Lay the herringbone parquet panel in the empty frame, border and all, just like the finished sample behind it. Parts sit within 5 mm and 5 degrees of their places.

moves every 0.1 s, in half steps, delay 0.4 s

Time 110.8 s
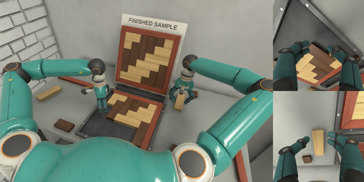C542 R561654405500600500407500536049t500467645i512533647m488532646e601585343 L460654392500600500473500596049t500533645i512468647m488468647e388599377

R513526529 L400500464498536499500i500499500m500499500
R509520518500498500500 L382500457498544499500
R504510508 L376500452498548499500
L381502453499546502500
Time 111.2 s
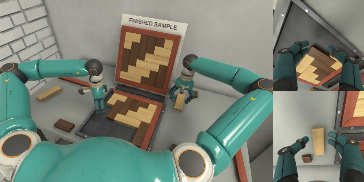C542 R563656409500600500407500536053t500465645i512534647m488534646e600586346 L454654389500600501481499598052t500535645i512466647m488466647e379599372

R500500500 L394512459499540502500
L415524468500532500500
L444526480500522500500
L472520490499512502500
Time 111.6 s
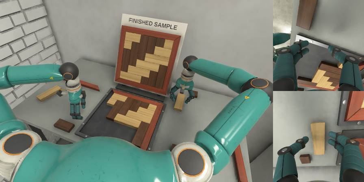C542 R565660412500600500407500536053t500464645i512534647m488534646e599588347 L432654381501600500509499600052t500535645i512466647m488466647e362598357

hold
hold
L500500500
hold
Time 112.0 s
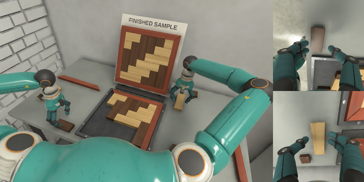C542 R565660412500600500407500536053t500464645i512534647m488534646e599588347 L414658374501600501533499595052t500535645i512466647m488466647e350595336

hold
hold
L502508501
L503518500498500499500
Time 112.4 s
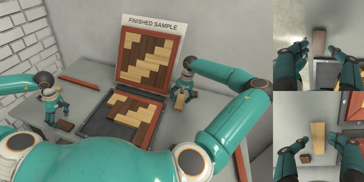C542 R565660412500600500407500536053t500464645i512534647m488534646e599587347 L413659373500600500534500594052t500535645i512466647m488466647e350595335

L501528498
L500534500
L500532500
L501524498
hold
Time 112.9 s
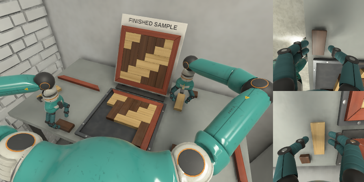C542 R565660412500600500407500536053t500464645i512534647m488534646e599587347 L413662373500600499534501594052t500535645i512466647m488466647e350596336

hold
L500500500
hold
Lt500496500i500504500m500504500
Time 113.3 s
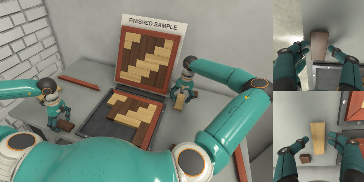C542 R565660412500600500407500536053t500464645i512534647m488534646e599587347 L413668373500600499534501594052t500535645i512466647m488466647e350598337

Lt500495500i500505500m500505500
L502502501i500505500m500505500
Lt500495500i500505500m500505500
Lt500498500i500501500m500501500
Lt500493499i500505499m500505499
Lt500485496i500512497m500512497
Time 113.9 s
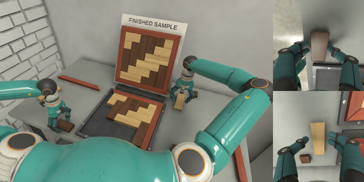C542 R565660412500600500407500536053t500464645i512534647m488534646e599587347 L413668373500600499534501594048t500533645i512468647m488468647e350598337

L500494500t500478493i500517495m500517495
L500486500t500481494i500516496m500516496
L500466500t500481494e499484492
L503450500500504500500t500483495i500514497m500514497e501480493
L520448498500512500500e507488511
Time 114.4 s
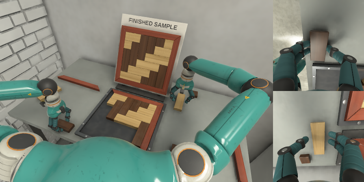C542 R565660412500600500407500536053t500464645i512534647m488534646e599588347 L413668373500600499534501594040t500528645i512472646m488472646e350598337

L541456495500524500500t500484495i500513497m500513497e516496534
L572474492500542500500t500485496e534506569
L598486488500556500500i500512497m500512497e555514600
L612496484500564500500t500486496e579516615
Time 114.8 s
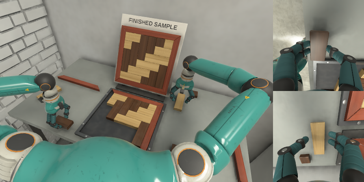C542 R565660412500600500407500536053t500464645i512534647m488534646e599587347 L414660373500600500536500593039t500528645i512472646m488472646e350596336

L621500483498568499500e592516615
L619500484498568499500i500511497
L621500483500570497500
L618500483501568498500
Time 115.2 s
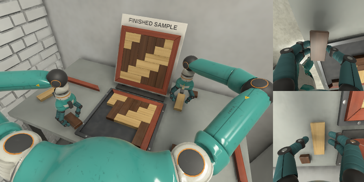C542 R565660412500600500407500536053t500464645i512534647m488534646e599588347 L431655371500600500565500576039t500528645i512472646m488472646e357596350

L621500483501568498500
L621500483498568499500e633506550
L618502483498568499500e630504535
L602506486500558497500
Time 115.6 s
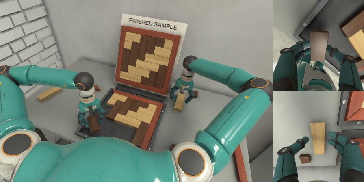C542 R565660412500600500407500536053t500464645i512534647m488534646e599587347 L457655368500600499594500534039t500528645i512472646m488472646e380600373

L581512487500546497500
L552516491500530497500
L525516498501514498500
L508510499501504498500
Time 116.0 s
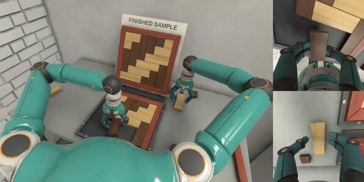C542 R565660412500600500407500536053t500464645i512534647m488534646e599587347 L482656364499600499599501485039t500528645i512472646m488472646e409602384

hold
L500500500
hold
hold
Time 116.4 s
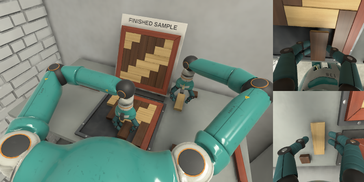C542 R565660412500600500407500536053t500464645i512534647m488534646e599587347 L492659363499600499594501466039t500528645i512472646m488472646e422605386

R502508501 L499504502499502502500
R503518503500502500500 L499510502497502503500
R502530501 L499520502
R502536501 L500526503
R500532500 L502528504
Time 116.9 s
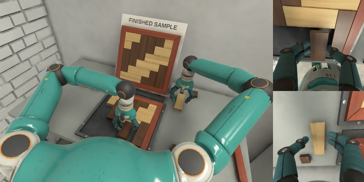C542 R565660412500600500407500536053t500464645i512534647m488534646e599587347 L492659363500600500594500466039t500528645i512472646m488472646e422605386

R500522500 L503524505
R500512500 L502518504
L502512504
hold
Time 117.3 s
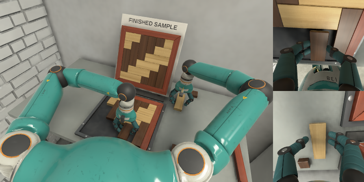C542 R565666412500600500407500536053t500464645i512534647m488534646e599589348 L492664364498600498594501465039t500528645i512472646m488472646e422607386

hold
hold
Rt500505500i500495500m500495500 L500498503498500499500t500493498i500506499m500506499
R500502500 L500496503498500496500t500501500i500501500m500501500
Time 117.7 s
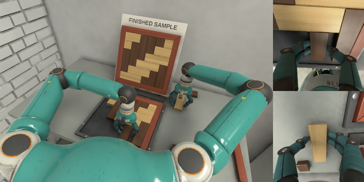C542 R565669412500600500407500536053t500464645i512534647m488534646e599591349 L492667365498600498594501465039t500528645i512472646m488472646e422610386

Ri500495500 L499492502496500486500t500501500i500498500m500498500
Rt500505500i500495500m500495500 L497490503494500476500t500502500i500497500m500497500
Rt500504500i500495500m500495500 L495488503493500471500t500502500i500497500m500496500
R499498502t500504499i500496499m500497499 L496488499493498471500
R500494500t500513496i500490497m500490497 L505492497495498481500t500502500
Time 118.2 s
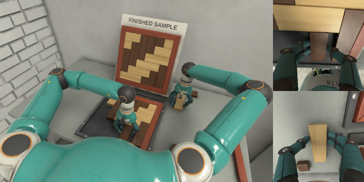C542 R565669412500600500407500536047t500467645i512532647m488531647e599591349 L492667365499600498594500466041t500529645i512472646m488472647e422610386

R500488500t500522492i500484495m500484495 L515498494498500490500i500499500
R502476501t500520494i500485496m500485496 L522502492
R502468501t500520494i500485496m500485496 L522504492
R500470500t500519494 L519504493
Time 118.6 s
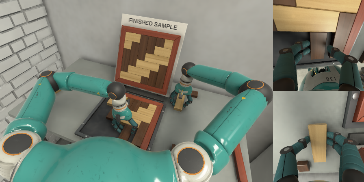C542 R565669412500600500407500537042t500470645i512528647m488529647e599591349 L492664365518598494592480466046t500532645i512469647m488468647e409614385

R500476500t500518495e498488496 L516504493
Ri500486497m500486497e497488497 L510502498
Rt500517495
hold
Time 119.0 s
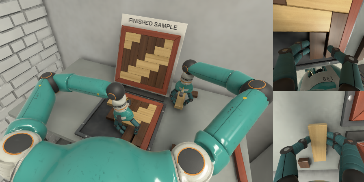C542 R565664412500600500407500537039t500472645i512527646m488528646e600590348 L496664364523597493591476467048t500533645i512468647m488468647e411615386

R500500500i500487497m500487497 Lm500502500
R500498500t500516496 Li500502500
R498492496500498500500 L496494502
R495484488502494501500t500515496i500488497m500488497 L492484504m500503500
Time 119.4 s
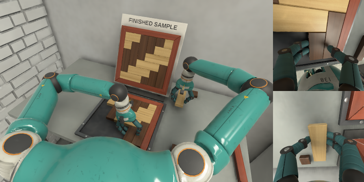C542 R565661412500600500407500536039t500471645i512528646m488528646e599588348 L498665363522597493591476467050t500533645i512466647m488466647e414616386

R482474465503482500500 L483468504502500501500e486472499
R468470442501470498500 L471456507502500504500m500501500
R443478424500458500500 L443456515502500507500i500499500m500499500
R423490418500448500500t500514496i500489497m500489497 L417468525503500513500
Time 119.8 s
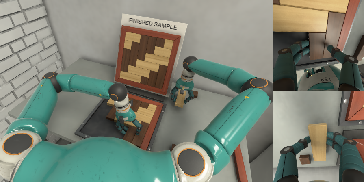C542 R565660412500600500406500535039t500471645i512528646m488528646e599587347 L498664363523597493591476467049t500533645i512467647m488467647e413615386

R404498421502444501500e493484499 L394484531504500517500
R395500429502444501500 L381496534504500517500
R389500437500444500500 L375500534504500517500
R387500443500442500500 L374500536506500518500
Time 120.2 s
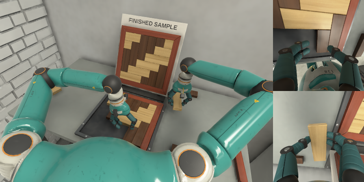C542 R556656399500600501401500511039t500471645i512528646m488528646e603585342 L489656366519598494592480466048t500533645i512468647m488468647e407609385

R387498448500444503500e441482555 L376500537506500515500e402480442
R385500451499444502500e427478559 L375500534503500513500
R381500456499444502500 L375500534
R380500457499444502500 L374502536
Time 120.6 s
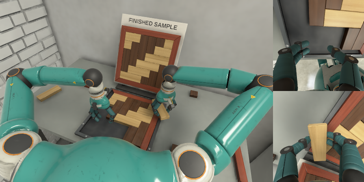C542 R531656382500600503407501464040t500471645i512528646m488528646e596581348 L459654374506600498594494466049t500533645i512467647m488468647e382605375

R381500461499444502500 L374502536
R386500465500446500500e394494550 L377500536
R398506470502454501500e403498539 L376500537
R417510475500462503500e416502526 L373500538
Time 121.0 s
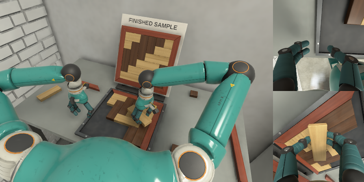C542 R509656374498600502426500433040t500471645i512528646m488528646e583578358 L435654380501600499594499466049t500533645i512467647m488468647e366603363

R449514486499476502500e451512519 L374500536
R475516495499488502500e471510510 L377500536
R491512498e491508505 L378500537
L380502535
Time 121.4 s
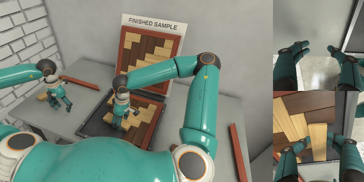C542 R484657366498600501458500409040t500471645i512528646m488528646e557578370 L404654389501600499594499466049t500533645i512467647m488468647e350598338

R500500500502500501500 L392502530
L416500524
L446500515
L474500510
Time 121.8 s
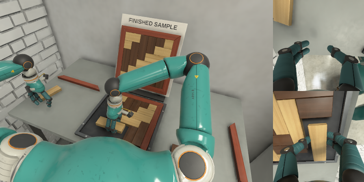C542 R480659365497600500463499407040t500471645i512528646m488528646e553580372 L377654396501600499594499466049t500533645i512467647m488468647e347595329

L492500504
L499500502
hold
hold
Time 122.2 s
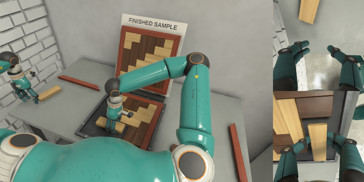C542 R480659365497600501463500407040t500471645i512528646m488528646e553579372 L365654399500600499594499466049t500533645i512467647m488468647e347595328

R509500502
R513500503502500501500
R513504503
R507510501
R503520500
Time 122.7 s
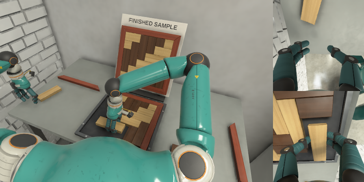C542 R481659365497600501463500407040t500471645i512528646m488528646e553579372 L364654400500600500594500466049t500533645i512467647m488468647e347595328

R501526498
R504526498
R505524497
R505518497
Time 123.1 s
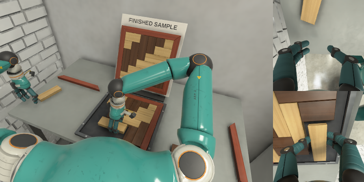C542 R483662365496600502463500407040t500471645i512528646m488528646e556581372 L364654400500600500594500466049t500533645i512467647m488468647e347595328

R504512498
hold
R503502500
hold
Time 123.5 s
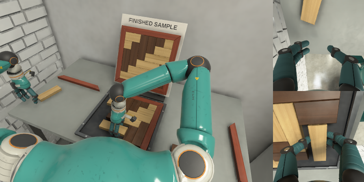C542 R484667365496600502463500407040t500471645i512528646m488528646e556584373 L364654400500600500594500466049t500533645i512467647m488468647e347595328

hold
Rt500507498i500494499m500494499
Rt500499500i500499500m500499500
Rt500498500i500502500m500502500
R502498501t500498500i500503500m500503500
R495498503t500498500i500504500m500504500
R485496506498500499500t500498500
R477496509498500496500
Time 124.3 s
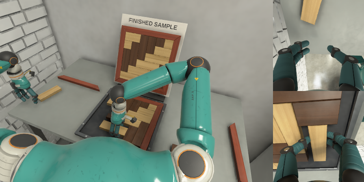C542 R484667365496600502463500407041t500470645i512528646m488528647e556584373 L364654400500600500594500466049t500533645i512467647m488468647e347595328

R474496510501500493500e461490504
R481494505510500490500t500499500i500501500m500501500e453476497
R487490500520500488500
R491490498526500488500
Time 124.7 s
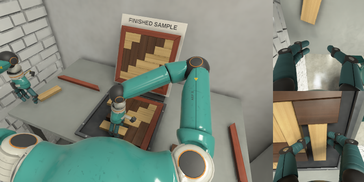C542 R482667366497600501463500407047t500467645i512532646m488532647e553584374 L364654400500600500594500466049t500533645i512467647m488468647e347595328

R493490499527500489500
R499494507519500493500
R506498515508500496500
R511502522
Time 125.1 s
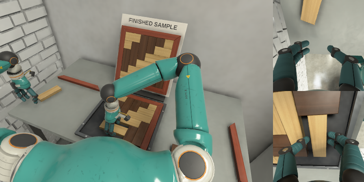C542 R479666367504600508464509407049t500467645i512532646m488532647e545580373 L364654400500600499594500466049t500533645i512467647m488468647e347595328

R511504522
R509504520
R506502515
R504502508
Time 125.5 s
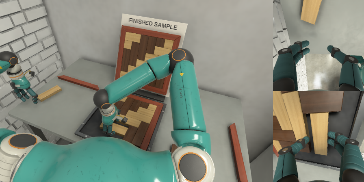C542 R478664369509597522465524410049t500466645i512533646m488533647e539576372 L364654400500600500594500466049t500533645i512467647m488468647e347595328

hold
hold
R500494497t500498500i500501500m500501500
R499484494
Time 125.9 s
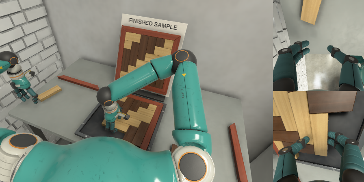C542 R480665373509597522465524410050t500466645i512533646m488533647e542577372 L364654400500600500594500466049t500533645i512467647m488468647e347595328

R510470498499506502500
R529460509496512502500
R561468524492522504500e574484483
R590482538489532507500e602496478
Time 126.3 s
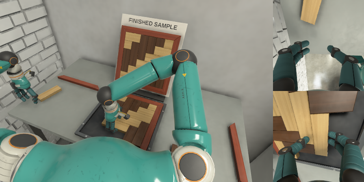C542 R480664373509597522465524410051t500466645i512534647m488534647e542577372 L364654400500600500594500466049t500533645i512467647m488468647e347595328

R614494548488540508500e622514471
R626500552487546510500e630524462
R629500557485548511500e622528453
R631500562488548511500e610526446
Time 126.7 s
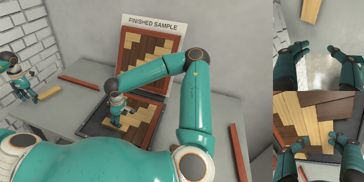C542 R489657376509598517453519414053t500465645i512534646m488535647e551574370 L364654400500600500594500466049t500533645i512467647m488468647e347595328

R628502562491546511500e589526446
R628500565494548508500e573522449
R628500565497548503500e554522459
R624498566500548500500e538512467
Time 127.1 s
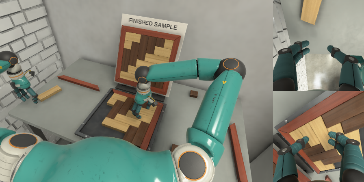C542 R516657387504600504426506433053t500465645i512535646m488535647e578578361 L364654400500600500594500466049t500533645i512467647m488468647e347595328

R623502568501548498500
R620500571501548498500
R621500574501548498500
R619500575501548498500e493512515
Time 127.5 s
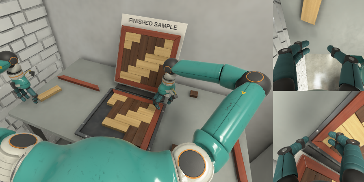C542 R543657401499600500407499463053t500465645i512535646m488535647e595583351 L364654400500600500594500466049t500533645i512467647m488468647e347595328

R615500577501546498500
R610500578501546498500
R596504569500540497500
R575508557501532498500
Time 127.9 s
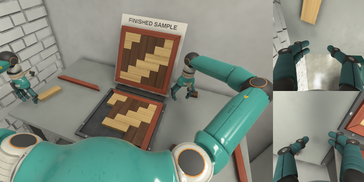C542 R569657416499600499400499498053t500465645i512535646m488535647e599587348 L364654400500600500594500466049t500533645i512467647m488468647e347595328

R547514537501520498500
R522516518501510498500
R506510508
hold
